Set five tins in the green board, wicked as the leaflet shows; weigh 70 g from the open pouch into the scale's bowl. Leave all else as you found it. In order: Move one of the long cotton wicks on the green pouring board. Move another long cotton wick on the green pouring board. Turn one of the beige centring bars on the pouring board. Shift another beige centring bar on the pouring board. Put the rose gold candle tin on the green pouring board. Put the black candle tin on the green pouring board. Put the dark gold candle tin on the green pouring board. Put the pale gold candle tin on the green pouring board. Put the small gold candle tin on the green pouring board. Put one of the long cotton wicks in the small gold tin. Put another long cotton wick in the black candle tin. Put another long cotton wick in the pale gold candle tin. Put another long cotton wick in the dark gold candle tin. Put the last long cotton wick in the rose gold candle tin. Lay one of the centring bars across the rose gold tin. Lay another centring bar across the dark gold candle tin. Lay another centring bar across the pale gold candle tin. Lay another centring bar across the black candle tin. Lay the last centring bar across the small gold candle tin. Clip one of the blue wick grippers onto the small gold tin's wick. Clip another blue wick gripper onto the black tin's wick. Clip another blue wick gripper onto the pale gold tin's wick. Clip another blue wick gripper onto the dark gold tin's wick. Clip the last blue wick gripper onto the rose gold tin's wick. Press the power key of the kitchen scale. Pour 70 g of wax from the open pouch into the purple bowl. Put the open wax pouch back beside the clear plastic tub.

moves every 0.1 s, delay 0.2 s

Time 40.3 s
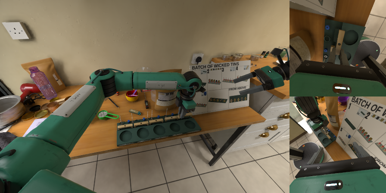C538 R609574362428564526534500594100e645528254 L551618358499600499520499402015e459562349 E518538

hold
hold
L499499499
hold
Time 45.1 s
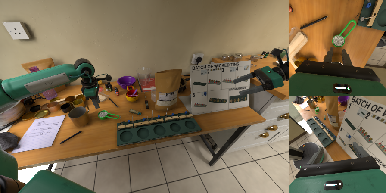C538 R609574362428564526534500594100e646528254 L428606365501600500520500402030e357559305 E518538

L449499510
L449499510
L448499510
L446498511
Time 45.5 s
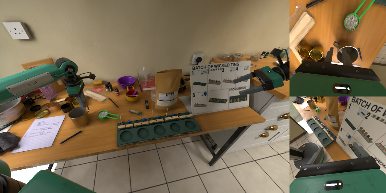C538 R609574362428564526534500594100e646528255 L406606370501600500520500402030e351560294 E518538

L446498511
L446498510
L446499510
L447499510
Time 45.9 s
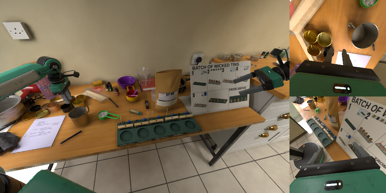C538 R609574362428564526534500594100e646528255 L383606374501600500520500402030e349560288 E518538

L448499511
L450501510
L451507508
L462516504
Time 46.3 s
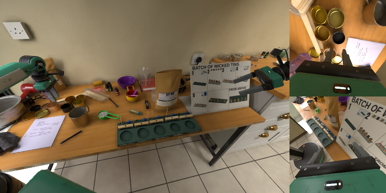C538 R609574362428564526534500594100e646528255 L361606379501600500520500402030e348560287 E518538

L481525500
L495523498
L501512498
hold
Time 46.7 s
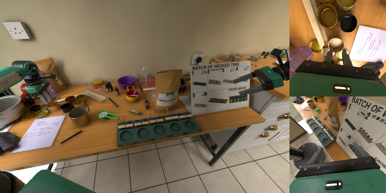C538 R609574362428564526534500594100e646528255 L350615380500600500520500402030e348561287 E518538

hold
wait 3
L502498500
hold
hold
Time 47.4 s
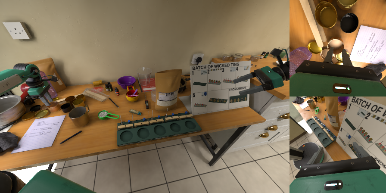C538 R609574362428564526534500594100e646528255 L350616380500600500520500402030e348561287 E518538

hold
L501501502500500500540
L501504505500500500540
L500507504500500500534
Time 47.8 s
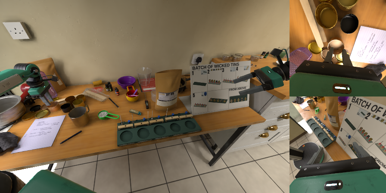C538 R609574362428564526534500594100e646528255 L351616381500600500520500402038e348561287 E518538

L499508501
L500513500
L501518500
L500515500
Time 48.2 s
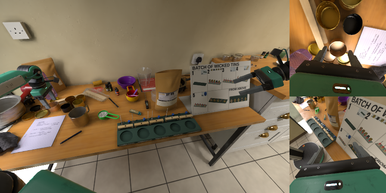C538 R609574362428564526534500594100e646528255 L351620382500600500520500402072e349561288 E518538

L500506500
hold
L501499499
hold
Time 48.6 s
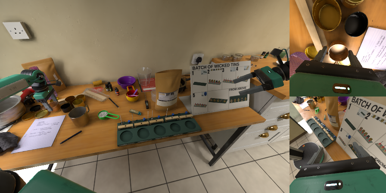C538 R609574362428564526534500594100e646528255 L351625382500600500520500402072e349562289 E518538

L500499499
L500499499500500500496
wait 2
L501498499500500500496
hold
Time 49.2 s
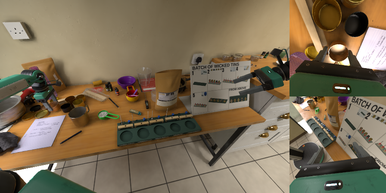C538 R609574362428564526534500594100e646528255 L350625382500600500520500402068e349562289 E518538

L500498499500500500496
hold
L500498499500500500496
hold
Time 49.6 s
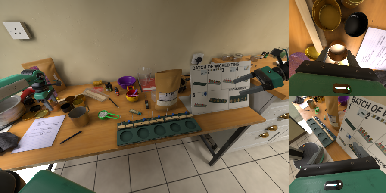C538 R609574362428564526534500594100e646528255 L350625382500600500520500402061e349562289 E518538

L501499499501500500496
L501497499
L500488499
L499477500
L499464501
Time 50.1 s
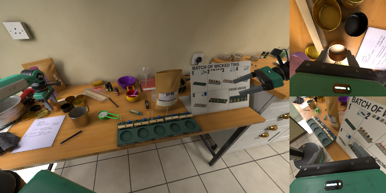C538 R609574362428564526534500594100e646528255 L350624382501600500520500402060e349562289 E518538

L501455500
L510454496
L520459491
L534475485
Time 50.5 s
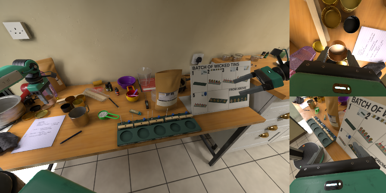C538 R609574362428564526534500594100e646528255 L351607382501600501520500402060e349561289 E518538

L545492479
L551499477499500500500
L552498478
L552498478
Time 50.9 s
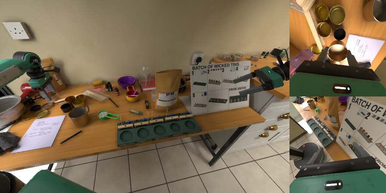C538 R609574362428564526534500594100e646528255 L366601376500600501520501402060e348560286 E518538

L552499477
L552499477
L551499477
L551498477
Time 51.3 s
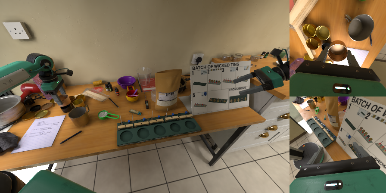C538 R609574362428564526534500594100e646528255 L390601367500600500520500402060e347560285 E518538

L552497478
L552498479
L550499479
Re499500502 L550500478e511499523
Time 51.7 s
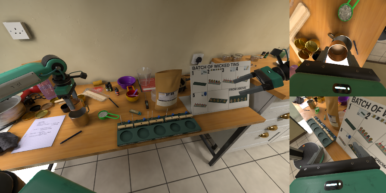C538 R609574362428564526534500594100e646528255 L411600358500600500520500402060e349561290 E518538

L550499477e513498526
L549498477e515499528
L548498476e518500530
L548498476e521499533
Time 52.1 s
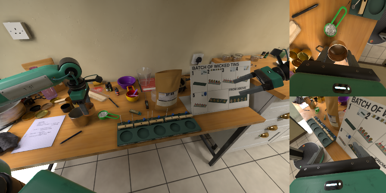C538 R609574362428564526534500594100e646528255 L430600350500600500521500402060e353560297 E518538

L548499475e525498535
L548501477
L550502479
L551502479
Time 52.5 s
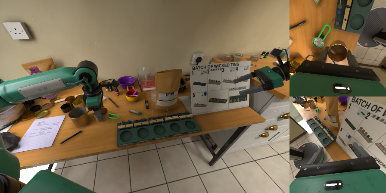C538 R609574362428564526534500594100e645528255 L450600340500600500521500402060e361560310 E518538

L548504477
L537518482
L524533489
L511539495e508516506
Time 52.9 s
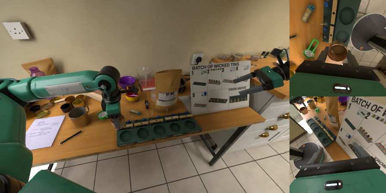C538 R609574362428564526534500594100e645528254 L470602331500600500520500402060e377560327 E518538

L503535498e503512501
L499521499e500507499
Le499504499
hold
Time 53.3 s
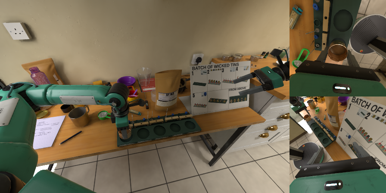C538 R609574362428564526534500594100e645527254 L475617329500600500520500402060e383565332 E518538

hold
hold
hold
hold
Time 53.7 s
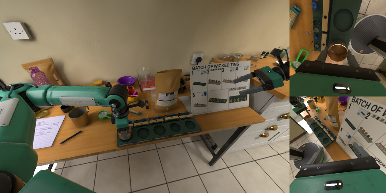C538 R609574362428564526534500594100e645528254 L475618329500600500520500402060e382567331 E518538

L499500500
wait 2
L499499499
hold
L500500499
L502502498
L502504498
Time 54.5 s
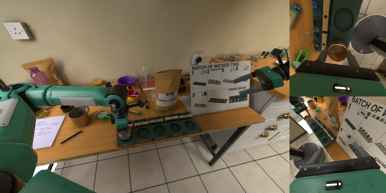C538 R609574362428564526534500594100e645528254 L475618330500600500520500402060e382567331 E518538

L501506499
L500507500
L499508499
L499507499
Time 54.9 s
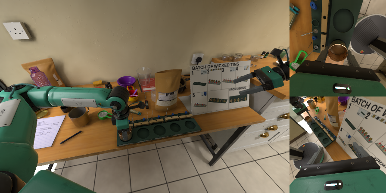C538 R609574362428564526534500594100e645528254 L475620329500600500520500402060e382568332 E518538

L500505499
hold
hold
hold
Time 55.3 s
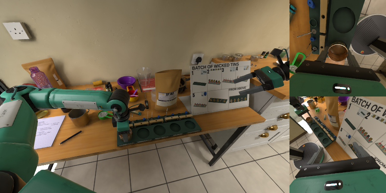C538 R609574362428564526534500594100e645528254 L475623329500600500520500402060e382569331 E518538

L500500499500500500514
L500500500500500500510
hold
L499499499
L499492499
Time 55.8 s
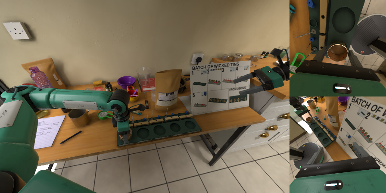C538 R609574362428564526534500594100e645528254 L476623330500600500520500402070e383569332 E518538

L500481499
L499468499
L495459499
L484463505500498500500
